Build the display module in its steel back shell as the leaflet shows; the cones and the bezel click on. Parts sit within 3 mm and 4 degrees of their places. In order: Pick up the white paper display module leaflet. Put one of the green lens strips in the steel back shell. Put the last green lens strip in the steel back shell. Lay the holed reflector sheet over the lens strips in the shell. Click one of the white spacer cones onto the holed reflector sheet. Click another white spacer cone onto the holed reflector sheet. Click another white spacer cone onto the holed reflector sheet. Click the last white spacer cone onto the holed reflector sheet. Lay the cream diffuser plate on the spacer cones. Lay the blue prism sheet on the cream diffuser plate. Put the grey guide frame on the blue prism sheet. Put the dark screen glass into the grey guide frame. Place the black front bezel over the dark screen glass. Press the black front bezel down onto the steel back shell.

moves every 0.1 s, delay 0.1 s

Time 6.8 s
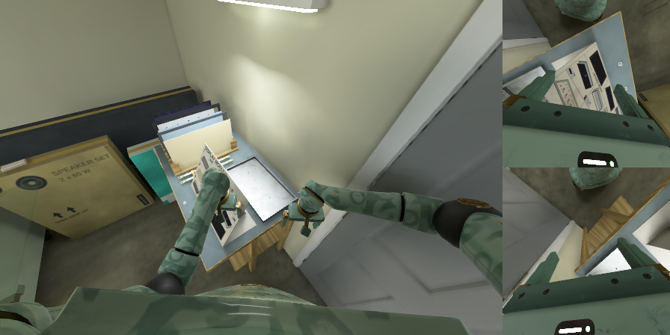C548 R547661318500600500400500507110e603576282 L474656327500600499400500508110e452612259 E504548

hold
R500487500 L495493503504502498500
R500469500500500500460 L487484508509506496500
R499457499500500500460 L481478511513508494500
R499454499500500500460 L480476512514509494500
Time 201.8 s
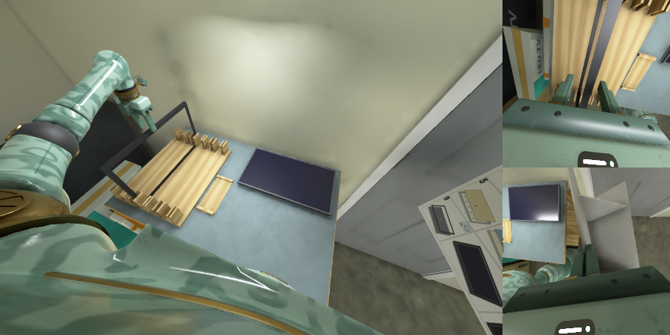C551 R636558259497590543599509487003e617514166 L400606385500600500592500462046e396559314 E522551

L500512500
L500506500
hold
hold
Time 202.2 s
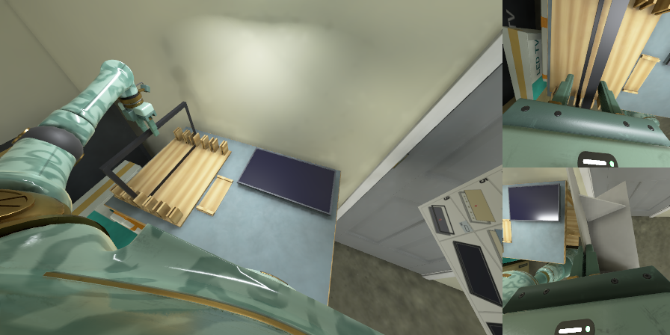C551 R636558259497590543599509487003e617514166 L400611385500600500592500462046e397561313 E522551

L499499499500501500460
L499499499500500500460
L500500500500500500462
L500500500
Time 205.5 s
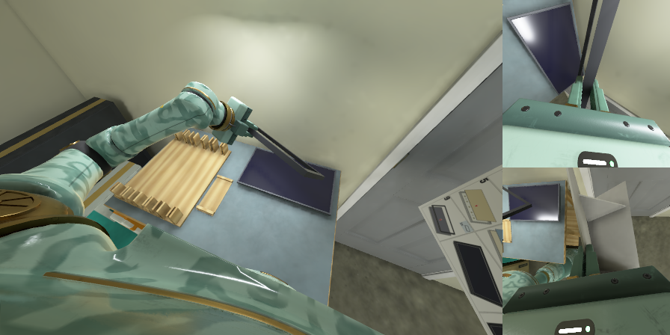C551 R636558259497590543599509487003e617514166 L505587356555567549551426544015e408574315 E522551

L535517492510489489500
L532517493510489490500
L529517494511490490500
L527518495512490491500
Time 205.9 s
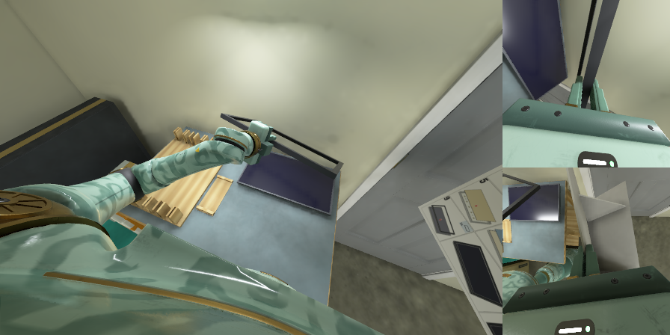C551 R636558259497590543599509487003e617514166 L520594353553551568532414539015e423592308 E522551

L524518495512491491500
L521518496513492491500
L518518496513492492500
L516518496514492493500
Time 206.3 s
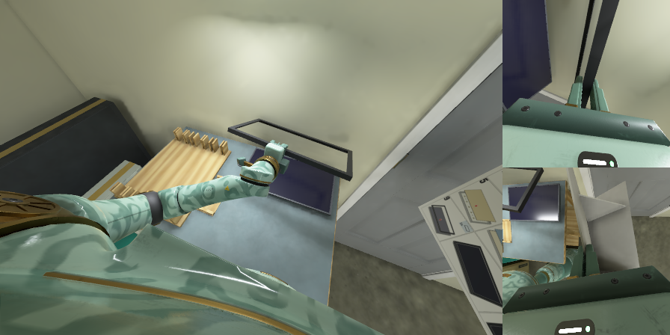C551 R636558259497590543599509487003e617514166 L530602352547529583515404526015e434603298 E522551

L514519497514493494500
L510521497511495495500
L505523497506497497500e510504494
L502517498503499499500e504501498
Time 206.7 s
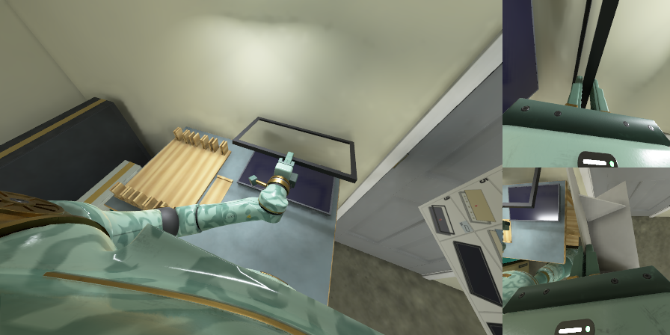C551 R636558259497590543599509487003e617514166 L536611351539508592503400507015e443608290 E522551

L501508500
L500503500
hold
hold
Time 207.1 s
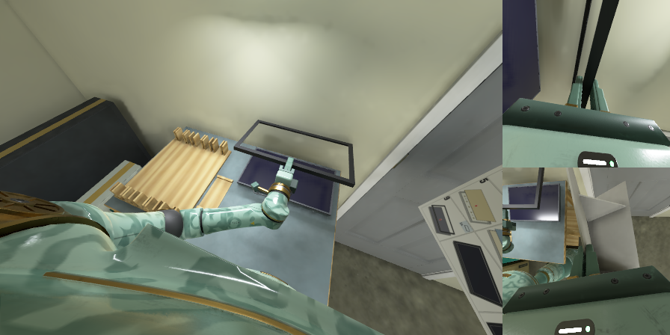C551 R636558259497590543599509487003e617514166 L537616351538506592502400505015e444608289 E522551

hold
L499508498
L499516497
L499519496500500500500
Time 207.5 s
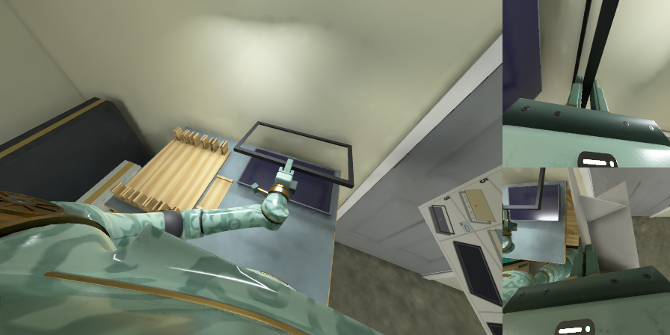C551 R636558259497590543599509487003e617514166 L537619350538506592502400505015e444608289 E522551

L499520496499500500500
L499520496
L499519497499499500500
L499519497
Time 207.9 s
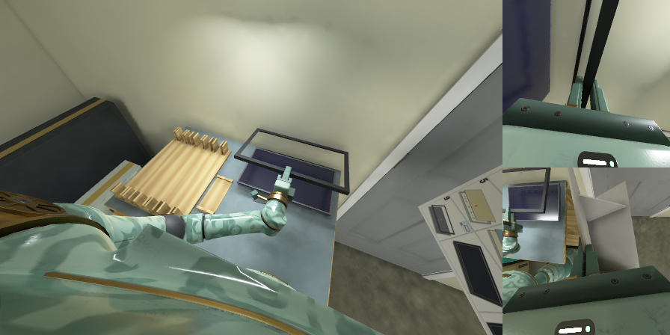C551 R636558259497590543599509487003e617514166 L536627349538507592502400506015e445609286 E522551

L499519497
L499520496499500500500
L499520496
L499519497
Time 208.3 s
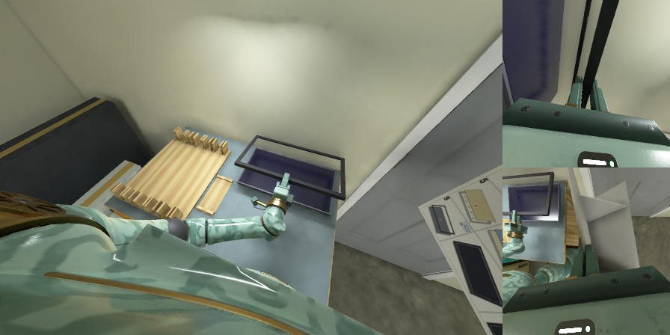C551 R636558259497590543599509487003e617514166 L536636348537508592502400508015e447610284 E522551

L498518497500500501500
L499513498
L500506498
hold
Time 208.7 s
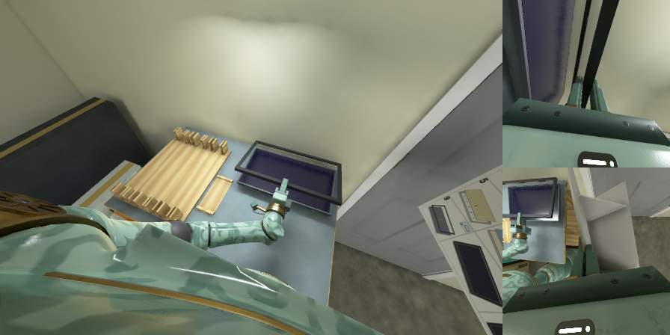C551 R636558259497590543599509487003e617514166 L536643347537509592503400508015e450610282 E522551

hold
L499499500
hold
L499501500
L500508501500499499500
L500514502
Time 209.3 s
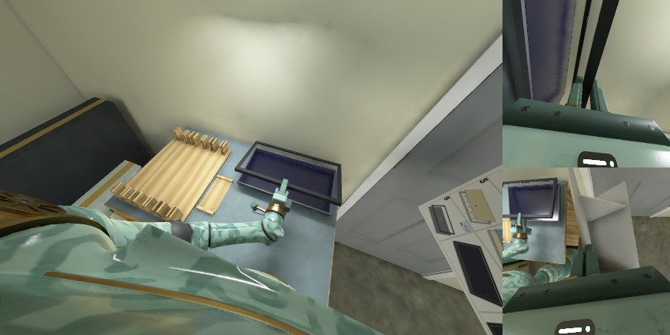C551 R636558259497590543599509487003e617514166 L536644347537509592503400509015e450611282 E522551

L500514502500500500500
L500512501
L499510500
L499508499
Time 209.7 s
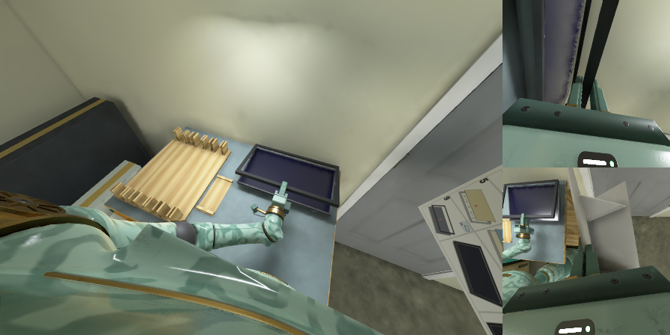C551 R636558259497590543599509487003e617514166 L536650347537509593503400509015e454610282 E522551

L499506499
L499505498499500500500
L498506497495500502500e496500502
L498506496492500504537e492501502
